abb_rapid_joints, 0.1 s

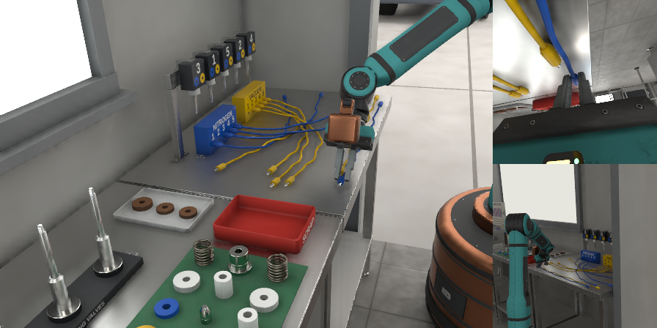R joints -51 7 112 46 41 -78, 437 623 824, -9 63 -77, -99 -14 0, 13. Camera 91 1572 1349, 49 -76 -44, -85 -52 -6
MoveAbsJ [-50.5,7.1,111.8,45.8,41.5,-77.7], vmax, fine, tool0;
g_MoveTo 13.0;

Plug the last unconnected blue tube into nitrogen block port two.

MoveAbsJ [-49.7,6.1,110.2,41.9,39.6,-68.7], vmax, fine, tool0;
g_MoveTo 0.0;
